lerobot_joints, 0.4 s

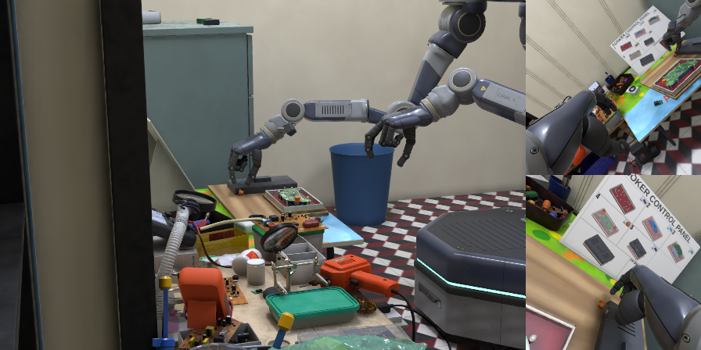R joints 4 37 13 54 8 -43 -21, 690 -278 378, 20 0 -98, 98 0 20, 12, tips 15 28 125, 15 66 126, 6 44 75, -10 40 66, -22 39 60. L joints 79 42 -111 129 4 -64 44, 430 132 508, 30 -7 -95, -93 20 -31, 57, tips 15 -10 124, 23 -83 125, 6 -83 125, -10 -41 66, -21 -39 59. Torso joints 169. Base. Camera 1129 1888 903, -22 -95 -23, -97 23 -2
{"right_j1.pos": 3.9, "right_j2.pos": 37.0, "right_j3.pos": 12.7, "right_j4.pos": 53.8, "right_j5.pos": 8.0, "right_j6.pos": -43.2, "right_j7.pos": -21.1, "right_grip.pos": 13, "right_thumb_x.pos": 15.1, "right_thumb_y.pos": 27.5, "right_thumb_z.pos": 124.5, "right_index_x.pos": 15.3, "right_index_y.pos": 65.9, "right_index_z.pos": 125.6, "right_middle_x.pos": 6.3, "right_middle_y.pos": 43.5, "right_middle_z.pos": 74.6, "right_ring_x.pos": -9.8, "right_ring_y.pos": 40.1, "right_ring_z.pos": 66.3, "right_little_x.pos": -21.5, "right_little_y.pos": 38.8, "right_little_z.pos": 60.0, "left_j1.pos": 78.8, "left_j2.pos": 42.1, "left_j3.pos": -111.4, "left_j4.pos": 129.3, "left_j5.pos": 4.3, "left_j6.pos": -64.0, "left_j7.pos": 44.0, "left_grip.pos": 60, "left_thumb_x.pos": 15.1, "left_thumb_y.pos": -10.3, "left_thumb_z.pos": 124.2, "left_index_x.pos": 23.5, "left_index_y.pos": -82.6, "left_index_z.pos": 125.1, "left_middle_x.pos": 6.4, "left_middle_y.pos": -82.7, "left_middle_z.pos": 124.9, "left_ring_x.pos": -9.5, "left_ring_y.pos": -40.5, "left_ring_z.pos": 65.7, "left_little_x.pos": -21.0, "left_little_y.pos": -39.2, "left_little_z.pos": 59.3, "t1.pos": 168.7, "forward.pos": 0.0, "left.pos": 0.0, "turn_left.pos": 0.0}

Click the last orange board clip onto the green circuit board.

{"right_j1.pos": 1.6, "right_j2.pos": 38.4, "right_j3.pos": 14.0, "right_j4.pos": 51.8, "right_j5.pos": -1.2, "right_j6.pos": -43.6, "right_j7.pos": -9.8, "right_grip.pos": 12, "right_thumb_x.pos": 15.1, "right_thumb_y.pos": 28.5, "right_thumb_z.pos": 124.5, "right_index_x.pos": 15.3, "right_index_y.pos": 64.9, "right_index_z.pos": 125.6, "right_middle_x.pos": 6.2, "right_middle_y.pos": 43.6, "right_middle_z.pos": 74.9, "right_ring_x.pos": -9.8, "right_ring_y.pos": 40.3, "right_ring_z.pos": 66.2, "right_little_x.pos": -21.3, "right_little_y.pos": 38.8, "right_little_z.pos": 60.1, "left_j1.pos": 78.7, "left_j2.pos": 42.1, "left_j3.pos": -111.4, "left_j4.pos": 129.3, "left_j5.pos": 4.3, "left_j6.pos": -64.0, "left_j7.pos": 44.0, "left_grip.pos": 60, "left_thumb_x.pos": 15.0, "left_thumb_y.pos": -10.7, "left_thumb_z.pos": 124.1, "left_index_x.pos": 23.4, "left_index_y.pos": -82.1, "left_index_z.pos": 125.1, "left_middle_x.pos": 6.4, "left_middle_y.pos": -83.1, "left_middle_z.pos": 124.9, "left_ring_x.pos": -9.5, "left_ring_y.pos": -40.6, "left_ring_z.pos": 65.4, "left_little_x.pos": -20.8, "left_little_y.pos": -39.1, "left_little_z.pos": 59.3, "t1.pos": 168.7, "forward.pos": 0.1, "left.pos": 0.2, "turn_left.pos": 0.0}
